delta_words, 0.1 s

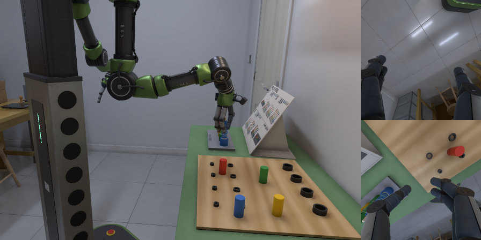R 182 285 960, 1 100 -2, -61 -1 -79, 37, tips 0 -28 145, 12 27 147, -12 27 147. L -491 335 1744, 0 100 0, -70 0 -71, 126, tips 0 75 145, 12 -74 147, -12 -74 147. Base. Camera 433, 1 26 97, 100 -2 0

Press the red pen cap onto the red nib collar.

R left 11 down 27 near 65 tipaway 0 open 1t500500500i500500500m500500500 L right 0 tipaway 0 B500500500
